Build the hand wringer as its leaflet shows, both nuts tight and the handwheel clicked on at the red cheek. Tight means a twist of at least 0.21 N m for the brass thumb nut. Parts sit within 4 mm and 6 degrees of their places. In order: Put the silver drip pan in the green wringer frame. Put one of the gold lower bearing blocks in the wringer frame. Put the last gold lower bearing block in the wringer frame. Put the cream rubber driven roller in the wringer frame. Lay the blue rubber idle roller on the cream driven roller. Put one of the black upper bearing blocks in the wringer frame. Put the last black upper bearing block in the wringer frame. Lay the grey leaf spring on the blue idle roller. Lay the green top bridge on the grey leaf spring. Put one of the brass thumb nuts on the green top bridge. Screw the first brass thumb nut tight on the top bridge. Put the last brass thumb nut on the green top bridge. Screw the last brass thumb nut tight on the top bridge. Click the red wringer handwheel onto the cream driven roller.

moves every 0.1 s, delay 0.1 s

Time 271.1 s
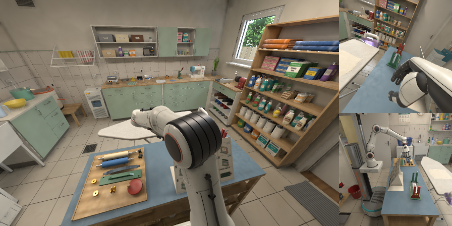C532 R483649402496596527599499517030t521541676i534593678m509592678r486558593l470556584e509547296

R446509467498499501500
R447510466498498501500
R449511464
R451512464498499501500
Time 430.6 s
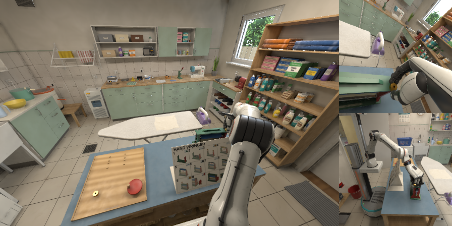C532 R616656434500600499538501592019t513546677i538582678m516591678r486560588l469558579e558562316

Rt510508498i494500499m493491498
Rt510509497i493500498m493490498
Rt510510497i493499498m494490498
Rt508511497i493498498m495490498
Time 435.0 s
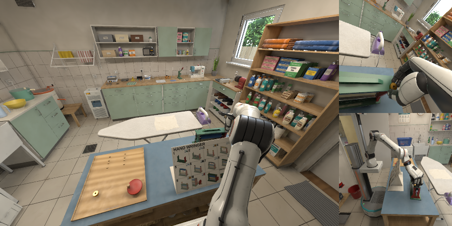C532 R616656434500600499538501592020t526545676i528590678m506584678r486560588l469558579e558562316

Rt503500500i498502500m497498500
Rt503496500i500504500m496501500
Rt502496500i501504500m496503500
Rt496496500i506502500m501506500
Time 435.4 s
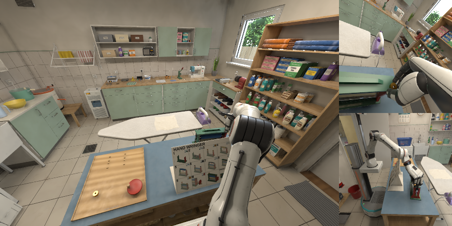C532 R616656434500600499538501592022t531544676i525593678m501582678r486560588l469558579e558562316

Rt488497500i512497500m508509500
Rt482499500i515492500m513510500
Rt484501500i512491500m513507500
Rt491505500i505492500m508501500
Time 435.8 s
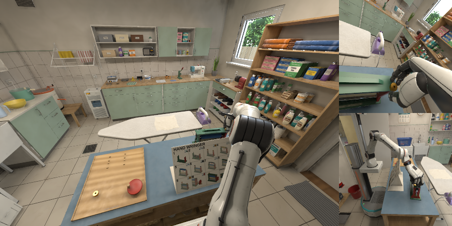C532 R616656434500600499538501592029t516540677i540589678m510593678r486560588l469558579e558562316

Rt499509499i498493499m504495499
Rt503512498i495493498m500492499
Rt506509499m499493499
Rt506508499i497498500
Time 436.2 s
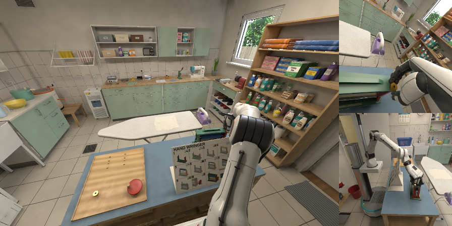C532 R616656434500600499538501592019t512546676i540581677m517591678r486560588l469558579e558562316

Rt507508498i496499499m497494498
Rt508508498i495500499m495493498
Rt510508498i494500499m493492498
Rt511509498i493500499m493491499
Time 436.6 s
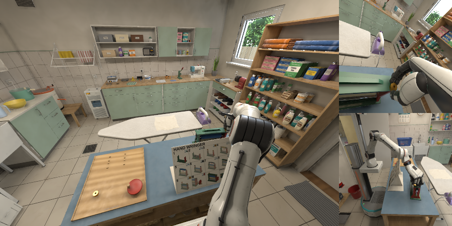C532 R616656434500600499538501592021t516545677i536585678m513590678r486560588l469558579e558562316

Rt510510497i492499498m494490498
Rt508511497i493498498m495490498
Rt506511497i494496498m497491498
Rt504501500i497501500m497497500
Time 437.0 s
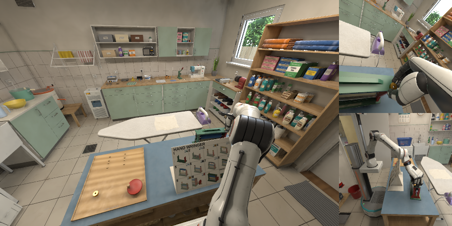C532 R616656434500600499538501592020t527546677i527590677m504583678r486560588l469558579e558562316

Rt503498500i499503500m496500500
Rt503496500i501505500m496502500
Rt499496500i504503500m499504500
Rt491496500i510499500m505508500
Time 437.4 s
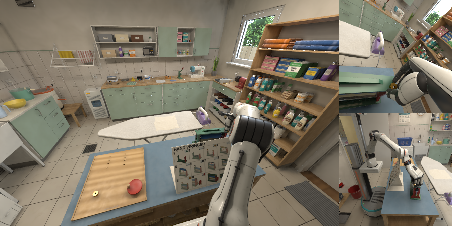C532 R616656434500600499538501592024t531543677i525594677m500583678r486560588l469558579e558562316

Rt484498500i514493500m512510500
Rt482501500i513490500m514509500
Rt489503500i507491500m511504500
Rt497507499i501493499m505498499
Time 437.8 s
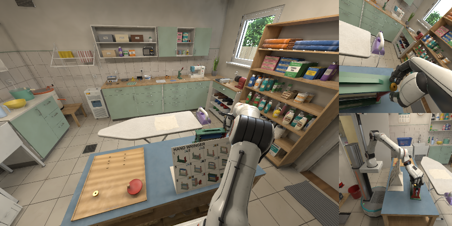C532 R616656434500600499538501592028t513541677i541587678m513594678r486560588l469558579e558562316

Rt502511498i496493499m501493499
Rt504511498i495494499m499492499
Rt505508499i496497500m499493499
Rt506508498i497498499m498494498
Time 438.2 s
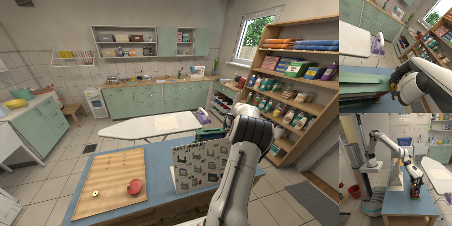C532 R616656434500600499538501592019t512546676i539581678m516591678r486560588l469558579e558562316

Rt508508498i496499499m496493498
Rt509508498i495500499m494492498
R499499498t510508498i493500499m493491499
Rt510510497i493500498m493490498
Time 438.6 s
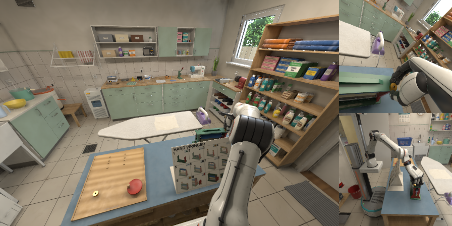C532 R616656434500600499538501592021t518544677i535585678m512589678r486560588l469558579e558562316

Rt509511497i493499498m494490498
Rt507511497i494497498m496490498
Rt505510498i495496499m498491498
Rt504499500i498502500m497498500
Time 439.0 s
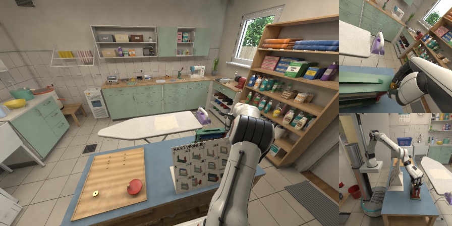C532 R616656434500600499538501592019t528546676i526590678m503582678r486560588l469558579e558562316

Rt503496500i500505500m496502500
Rt501495500i502504500m497503500
R499499499t494495500i507501500m502507500
Rt486497500i513495500m509510500
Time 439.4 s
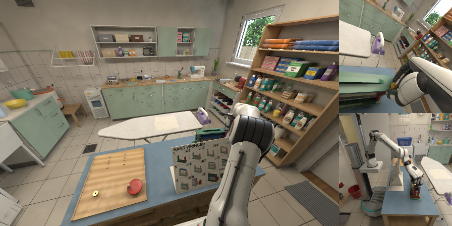C532 R616656434500600499538501592026t531542676i526595678m500584678r486560588l469558579e558562316

Rt482500500i515491500m514510500
Rt485502500i510491500m513506500
Rt493506500i503492500m508500500
Rt500510499i497493499m503494499
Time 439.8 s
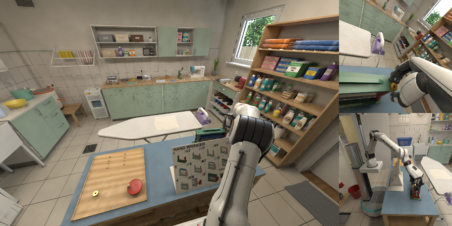C532 R616656434500600499538501592027t512542676i542586678m515594678r486560588l469558579e558562316

Rt504512499i495493499m500492499
Rt506509499i496496499m499493499
Ri497498499m498493498
Rt507508498i496499499m496493498
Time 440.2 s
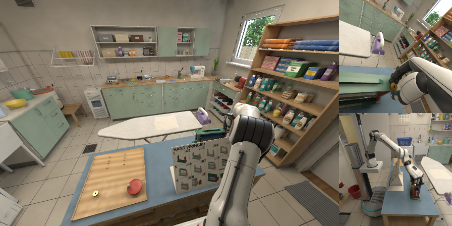C532 R616656434500600499538501592019t513546677i539582678m517591678r486560588l469558579e558562316

Rt509508498i495500499m494492498
Rt510508497i494500498m493491498
Rt511509497i493499498m493490498
Rt510510497i492499498m494490498
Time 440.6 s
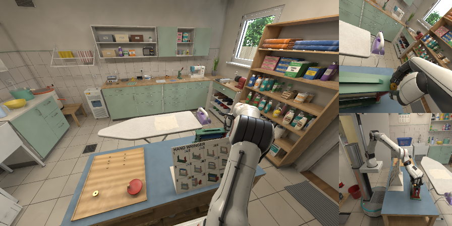C532 R616656434500600499538501592021t520545677i534587678m510588678r486560588l469558579e558562316

Rt508511497i493497499m496490498
Rt506511498i495496499m497491499
Rt504500500i497501500m497498500
Rt503497500i499504500m496501500
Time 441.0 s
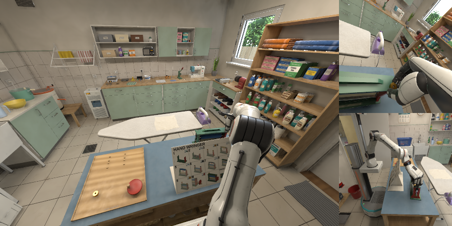C532 R616656434500600499538501592018t529546677i525590678m503581678r486560588l469558579e558562316

Rt502496500i501505500m496503500
Rt497496500i505502500m500505500
Rt489496500i511498500m506508500
Rt483499500i515493500m513510500
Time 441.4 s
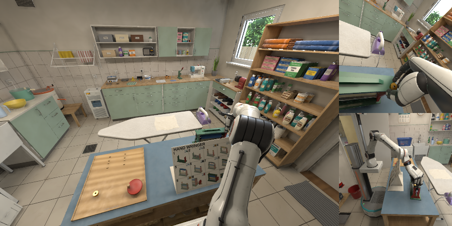C532 R616656434500600499538501592027t529542677i528594678m501586678r486560588l469558579e558562316

Rt483501500i513490500m514508500
Rt490504499i506492499m510503499
Rt498508499i499493499m504496499
Rt503511499i495493499m500493499
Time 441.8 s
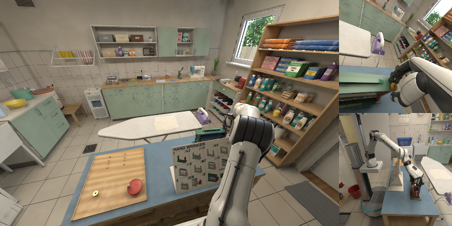C532 R616656434500600499538501592025t511543676i542584677m516594678r486560588l469558579e558562316

Rt506510499m499492499
hold
Rt507508498i497498499m497493498
Rt508508498i495500499m495493498
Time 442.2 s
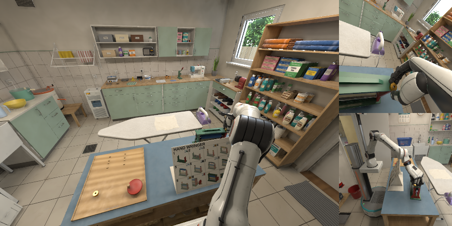C532 R616656434500600499538501592019t513546677i539582678m517591678r486560588l469558579e558562316

Rt509508498i494500499m494492498
Rt510509497i493500498m493491498
Rt510510497i492499498m494490498
Rt509510497i492498498m495490498
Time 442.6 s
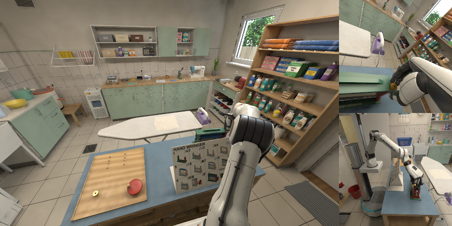C532 R616656434500600499538501592021t521545677i532588678m509588678r486560588l469558579e558562316

Rt507511498i494497499m496490499
Rt505501500i496501500m497496500
Rt504499500i499503500m496499500
Rt504496500i500505500m496501500
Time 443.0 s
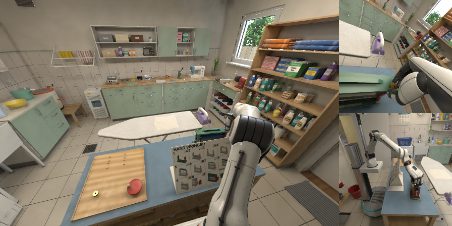C532 R616656434500600499538501592020t529545677i524591678m503582679r486560588l469558579e558562316

Rt500496500i503503500m498503500
Rt493496500i508500500m504507500
Rt485498500i514494500m511510500
Rt482501500i514491500m514509500
